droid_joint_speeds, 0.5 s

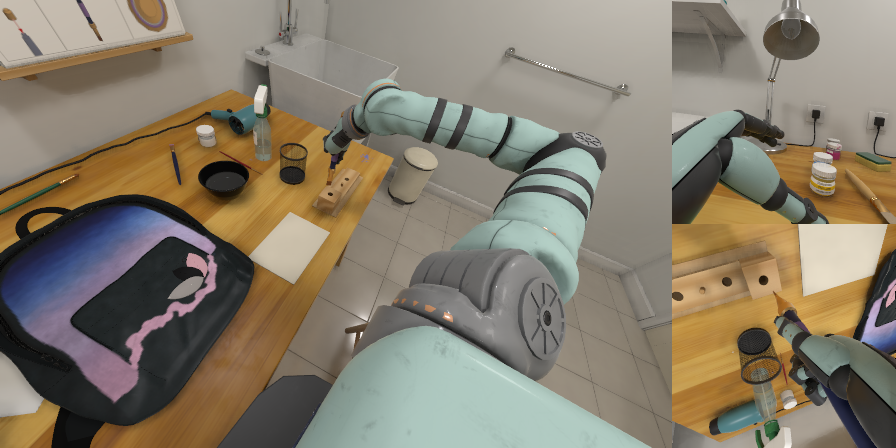R joints -47 88 55 118 87 -54 -82, 442 -546 206, 74 -59 -33, 15 61 -78, 0, tips 59 77 68, 19 42 54, 4 38 45. L joints -48 52 25 125 46 16 58, 341 449 119, 74 -52 -43, -67 -62 -41, 81, tips 13 10 103, 18 -89 104, 3 -89 105. Torso joints 170. Base. Head -55 43. Camera 151 -69 531, 26 -60 -76, -80 -57 18

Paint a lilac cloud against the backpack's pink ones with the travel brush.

[0.17, 0.32, 0.34, -0.13, 0.54, -0.38, -0.01, 1.00, 0.000, 0.000, 0.000, 0.000, -0.001, 0.002, 0.000, -0.002, 0.003, 0.00, 0.00, 0.00, 0.00, 0.00, 0.00, 0.00, 0.00, 0.000, 0.000, 0.000, 0.000, 0.000, 0.000, 0.000, 0.000, 0.000, 0.000, 0.000, 0.000, 0.000, 0.00, 0.00]
